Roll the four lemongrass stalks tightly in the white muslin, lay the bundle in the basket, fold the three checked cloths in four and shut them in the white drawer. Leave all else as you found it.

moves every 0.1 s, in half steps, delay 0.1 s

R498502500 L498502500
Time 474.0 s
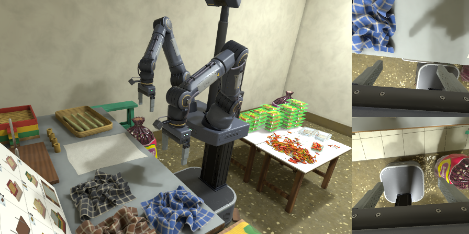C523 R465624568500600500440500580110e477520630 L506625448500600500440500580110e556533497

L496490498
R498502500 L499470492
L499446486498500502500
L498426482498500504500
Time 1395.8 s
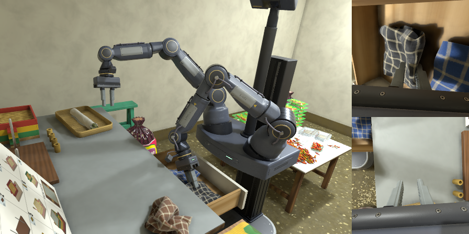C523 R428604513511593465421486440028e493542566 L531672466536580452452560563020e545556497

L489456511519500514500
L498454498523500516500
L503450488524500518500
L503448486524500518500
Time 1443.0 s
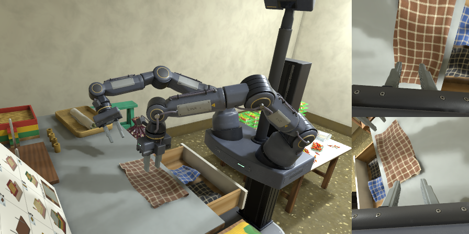C523 R446628479549572450413543477040e486574546 L487630435495600506580500560034e566552432

R505496509516522481500 L497504534500500500500
R503496508516522481500 L497504536498500500500
R505494509516524481500 L497502536
R505496511516524481500 L497504536498500498500
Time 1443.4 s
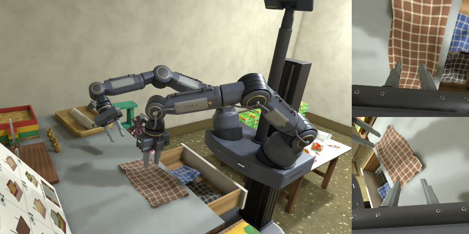C523 R446628481550570450417556496040e486573546 L485631442495600505580501560034e564552436

R505496509514524481500 L497502536
R503496508514524481500 L495504534
R503496508516524481500 L495502534
R503496508516524481500 L497504534498500500500
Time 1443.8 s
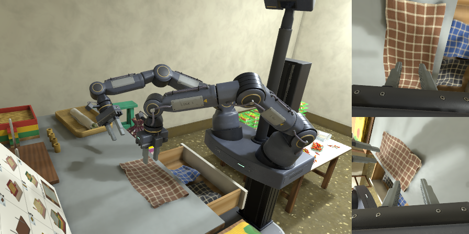C523 R446627483550569448427566517040e486572548 L484632449496600505580500560034e562552440

R503496508514524481500 L497504536
R503494510514524481500 L497502536
R505494509516522481500 L497502534
R505496509516524481500 L497502536500500500500
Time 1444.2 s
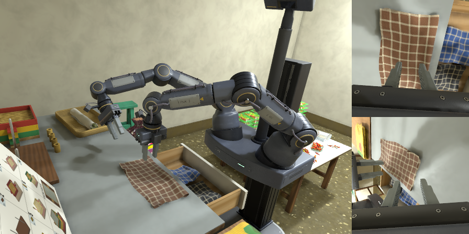C523 R447627485551568447441572536040e487571549 L483633457497600504580500560034e560553444

R503496508516524481500 L497504536498500498500
R503496508516524481500 L497504536
R503496508514524481500 L495506536
R505496509514524481500 L495512538498500500500
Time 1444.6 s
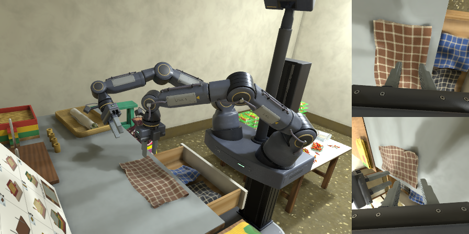C523 R447626487551567446459574553040e487570550 L481634464498600503580500560034e558554449

R503496508516524481500 L493516537
R503496508516524481500 L493520535498500502500
R503496508516524481500 L493522537498500502500
R503496510516524481500 L493522537
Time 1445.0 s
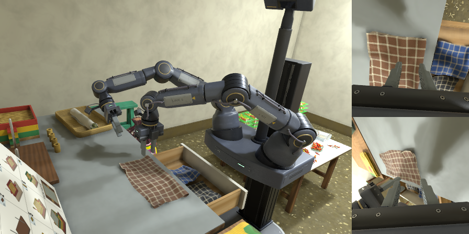C523 R447626488550566444480572567040e488568551 L479638472498600501580501560034e555557454

R503496508514524481500 L491522537496500500500
R503496508514522481500 L491522535
R503496508514520483500 L493518533
R504496504511516487500 L496514524498500500500
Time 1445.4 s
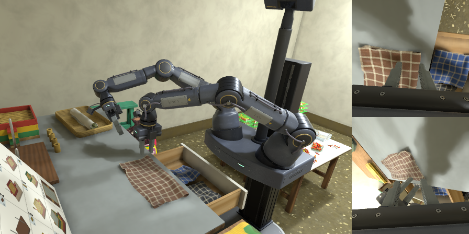C523 R447626490550565443499566575040e488566553 L477642479498600499580502560034e551561460

R504496502507512493500 L499508516
R502498502502506496500 L501504508
L502500502500500502500
hold
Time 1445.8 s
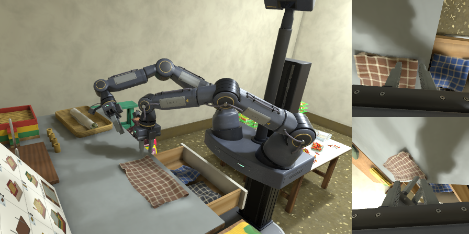C523 R447625491549565442511562578040e489565553 L476645483498600498580502560034e550564464

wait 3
R504498498
L502498498
R502496498
hold
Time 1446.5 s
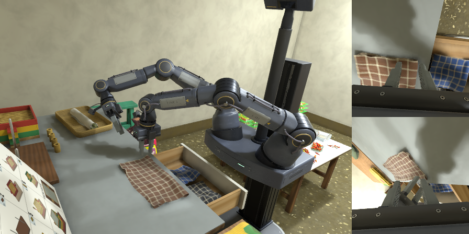C523 R447625491549565442511562578040e489566553 L476645483498600498580503560034e550564464

hold
hold
L504510500
L506524501
L506532499
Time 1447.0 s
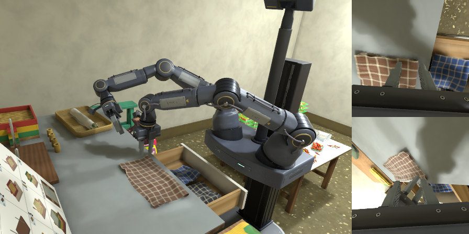C523 R447625491549565442511562578040e489566553 L476645483498600498580503560034e550564463

L506530499
L506520501
hold
hold
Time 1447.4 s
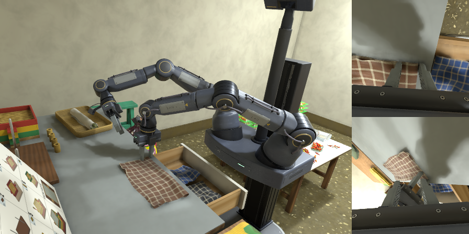C523 R447625491549565442511562578040e489566553 L477651483498600498580503560034e549566463

L504500500500500500492
hold
hold
hold
L504502502502500498492
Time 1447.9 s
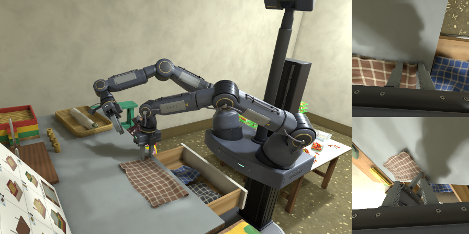C523 R447625491549565442511562578040e489566553 L477651482497600498580503560026e549565463

hold
L504502500500500500492
hold
L504502502500500500496
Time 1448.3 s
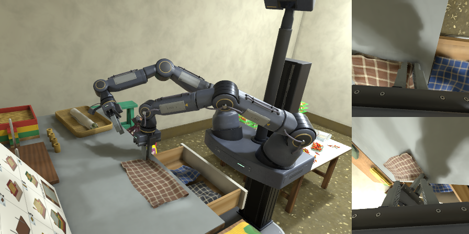C523 R447625491549565442511562578040e489566553 L476651482498600498580503560011e549566463

hold
L504502500500500500497
hold
hold
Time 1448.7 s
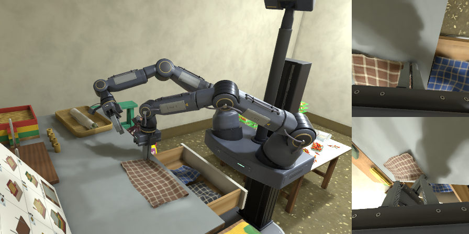C523 R447625491549565442511562578040e489566553 L477651483497600498580503560003e549566463

hold
L502490498504502504497
L503476494507502511500
L503458490510500517500
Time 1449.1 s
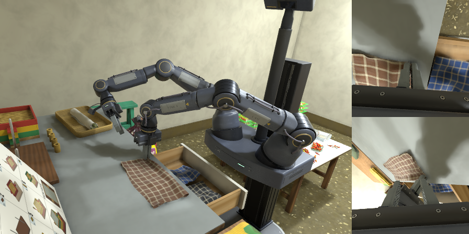C523 R447625491549565442511562578040e489566553 L477650482495600499580504560003e550565463

L503446488512500521500
L503446486514502523500e537450447
L503450488514504525500
L501454486512504527500
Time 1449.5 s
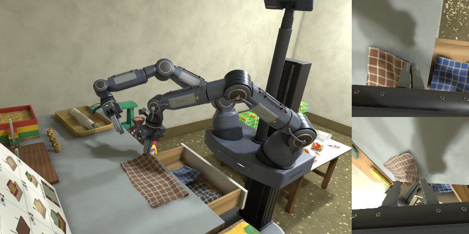C523 R447625491549565442511562578040e489566553 L477640480480598508579511560003e556554454

L501456486510504527500
L501462486510506525500
L499464488510504523500
L501472490508504519500
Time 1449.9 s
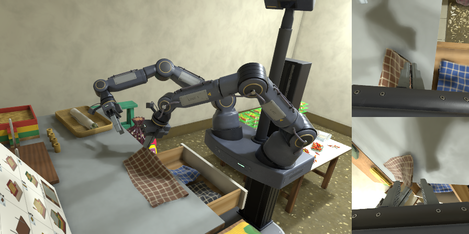C523 R447625491549565442511562578040e489566553 L476632477463591516578522558003e565545445

L501480494505502512500
L502490496
L502496500502500502500
hold
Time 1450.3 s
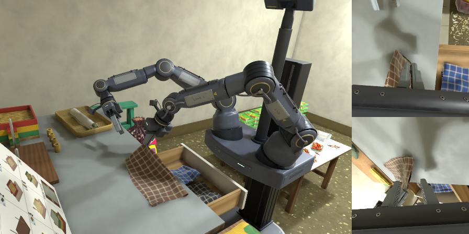C523 R447625491549565442511562578040e489566553 L476629476456588519577526558003e569543441

hold
hold
R517504492501502492500
R530512483501504484500
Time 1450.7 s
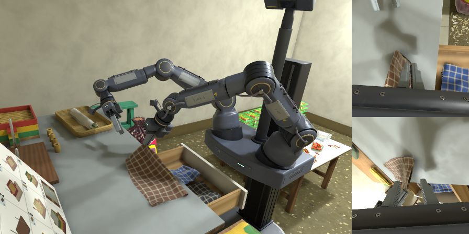C523 R447625491549565442511562578040e489566553 L476629476456587520577526558003e569543441

R545518472502508476500
R555522465505510472500
R562524462505512468500
R557522465503512468500
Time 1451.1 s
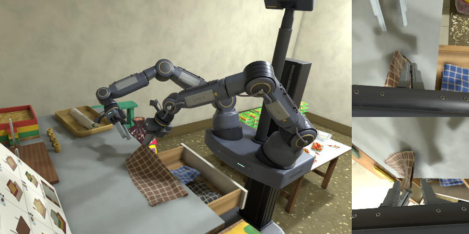C523 R456630485557557440526557578040e488566553 L476629476456587519577526558003e569543441

R543516474502508476500
R528510482501506486500
R515504491501502494500
hold
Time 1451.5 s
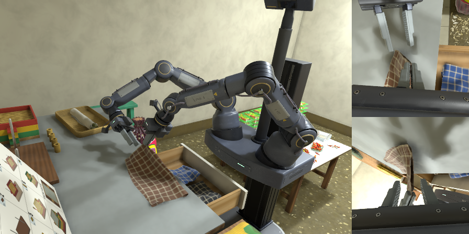C523 R464633480561548437539550577040e488568552 L476629476456587520577526558003e569543441

hold
R502498500500500500500
R504498498
R509502493
R515506487
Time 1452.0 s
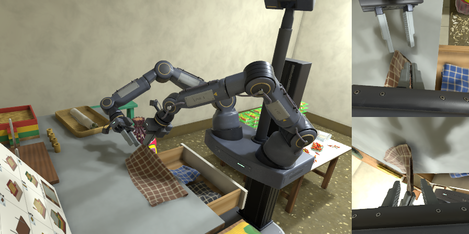C523 R464633480561548437539550577040e488568552 L476629476456587519577526558003e569543441

R520512482
R524516476
R526518474
R528518475
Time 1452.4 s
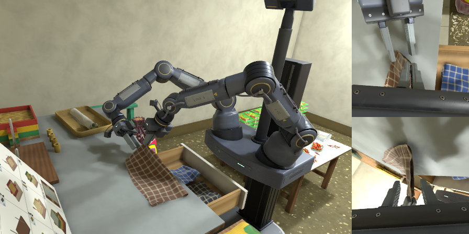C523 R468637475562548438539550577040e488568551 L476629476456587519577526558003e569543441

R522512480
R515506487e498508500
R509502495
hold
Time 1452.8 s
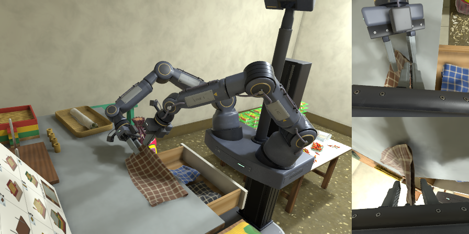C523 R472639472562548438539550577040e488568550 L476629476456587519577526558003e569543441

R502498500
hold
hold
R502498500500500500492
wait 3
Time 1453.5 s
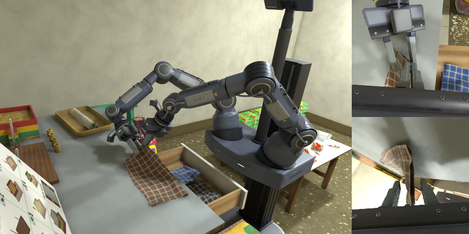C523 R472639472562548437539550577040e487569550 L476629476456587519577526558003e569543441

R502498498500500500492
R502498498500500500492
R504498500500500500492
R504498500500500500492
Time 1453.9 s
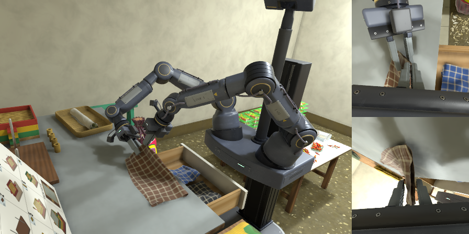C523 R472639472562548437539550577020e487569550 L476629476456587519577526558003e569543441

R502498500500500500492
R502498500500500500493
R502498500500500502495
R502498500500500502497
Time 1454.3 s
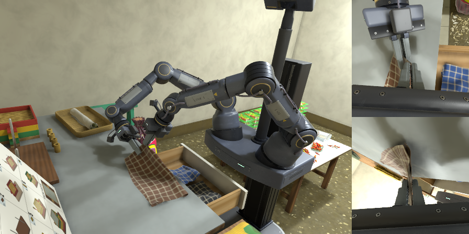C523 R472639472562548437539550577004e487569550 L476629476456587519577526558003e569543441

R502498498500500500497
hold
hold
R504498500
hold
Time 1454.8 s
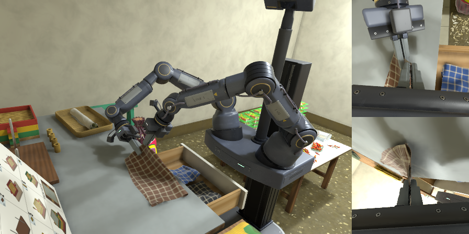C523 R472639472562548437539550577002e487569550 L476629476456587519577526558003e569543441

hold
R502498500
L504498500500500500527
hold
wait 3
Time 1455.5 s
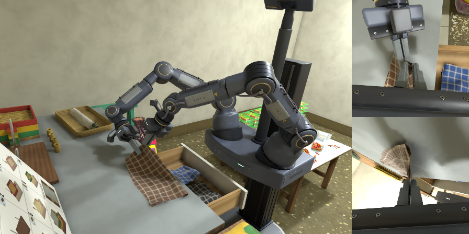C523 R472639472562548437539550577002e487569550 L476629476456588519577526558016e569543441

hold
hold
hold
L514482495
R502498498500500502500 L529468491
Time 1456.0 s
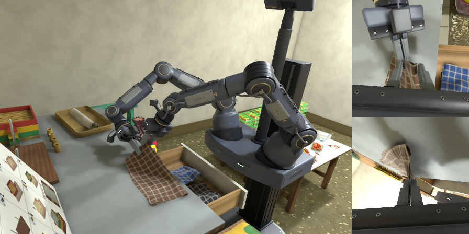C523 R472639472562548437539550577002e487569550 L476629476456588519577526558030e569543441

R504494496497494510500 L540466482
R505490494494488520500 L542476476498500500500
R503488492491486527500 L541484474
R503488490489484529500 L538490475498500498500
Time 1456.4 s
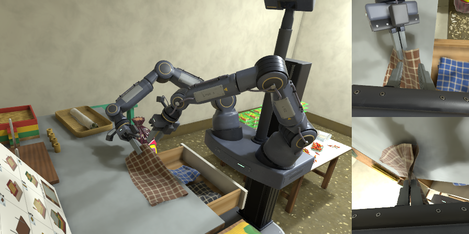C523 R472638471561552439530555577002e488567550 L484623472455588519577526558030e576538438

R503488490489484531500 L541492474
R503488490489484531500 L541492474498500498500
R503486492491484531500 L539492473
R503486490491482529500 L538492475
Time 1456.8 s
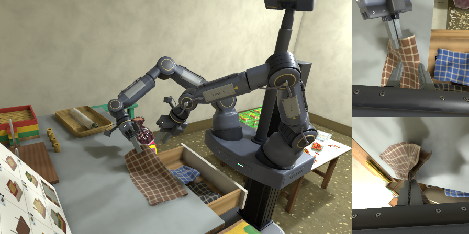C523 R472636469555560441508566575002e490563550 L492621467457588518577526558030e583534435

R503486488491482529500 L539492473498500500500
R503488490489484529500 L539492473
R503488490489484531500 L538492475498498498500
R503488490489484531500 L540492476
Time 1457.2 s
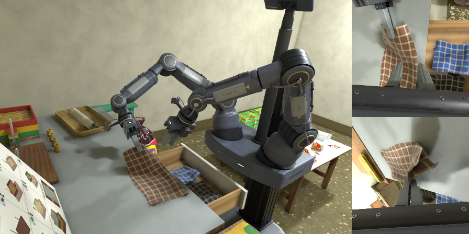C523 R472634467549567443484570569002e492558550 L499620461457589517577527558030e590531433

R503486490491484529500 L538494475498500498500
R501486490491482529500 L539492471
R503486486491484529500 L543492472
R507484485493486528500 L549494468498500498500
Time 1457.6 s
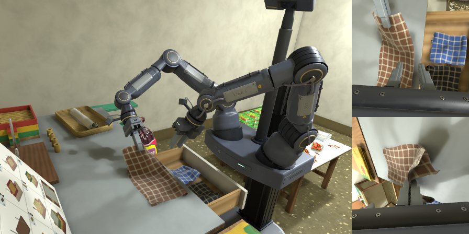C523 R472631465541572444461569561002e495554550 L507618456458589516577526558030e598529431

R514482479504492524500 L560494461498498496500
R519480474516498522500 L570494454499498494500
R525478468522502518500 L579496447499498494500
R527476468524502518500 L583496447499500494500
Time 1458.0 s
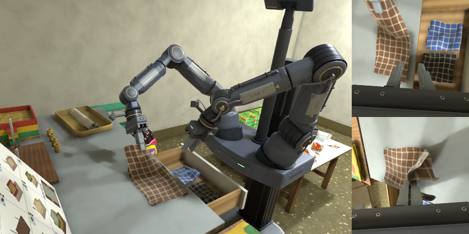C523 R475628460530581450447558562002e499548547 L520617448460591514577525559030e609526429

R527478470524502518500 L583496447499500494500
R525480470522502518500 L579496449499498494500
R525484468524502518500 L575496451497498494500
R527488468526502519500 L569496454497500494500
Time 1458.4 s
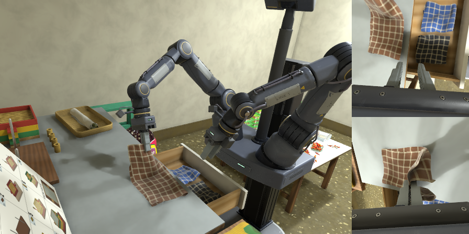C523 R480624453519591464442540571002e506540537 L537617437464592513578522559030e624523430

R529494467526502519500 L562498458499500494500
R527498466526502520500 L552500461499498494500
R527502466528502523500 L550500462499498494500
R527502466530504523500 L550498462499500494500
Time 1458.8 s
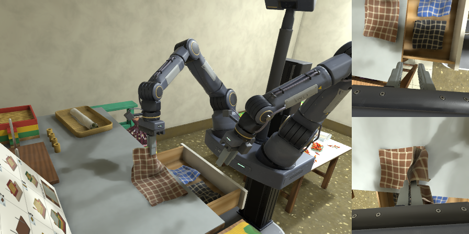C523 R486623446505598482439517578002e514537524 L549617428468594512578520559030e633522433

R529506467530504523500 L548498462498500496500
R529510465528502523500 L543498466498500496500
R527518466528502523500 L539500471
R527526464528502521500 L537498473
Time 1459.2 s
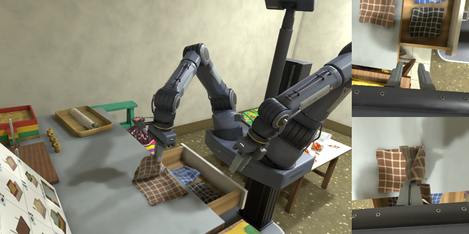C523 R491625438489599503440491580002e522539508 L558617420471595511579517559030e638521437

R527530466526502520500 L532498475
R527528470524502520500 L528498478
R522522476519502516500 L521498486
R513514485513502509500 L515500491
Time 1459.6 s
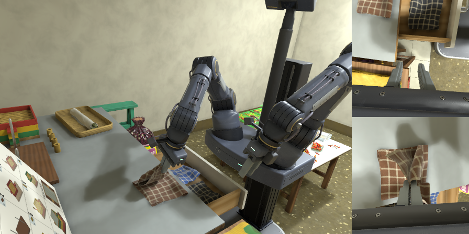C523 R497631431475594522445467577002e531548491 L565617415471595511579517559030e641520440

R505506494506500505500
L502498500
R502498504
hold
